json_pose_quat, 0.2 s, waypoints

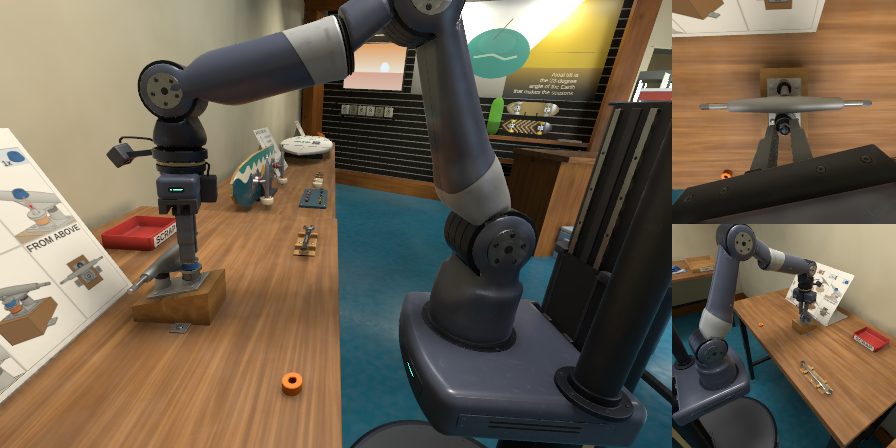R 539 60 109, 0 0 -100, 29 -96 0, 18. Base. Camera 319 515 323, -1 -95 -33, -100 -2 7
{"arm": {"position": [0.539, 0.060, 0.109], "rotation": [0.000, -0.989, -0.149, -0.001], "gripper": 0.018}, "base": [0.000, 0.000, 0.000]}

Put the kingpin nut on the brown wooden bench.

{"arm": {"position": [0.539, 0.061, 0.109], "rotation": [-0.001, -0.995, 0.100, -0.001]}, "base": [0.001, 0.000, 0.000]}
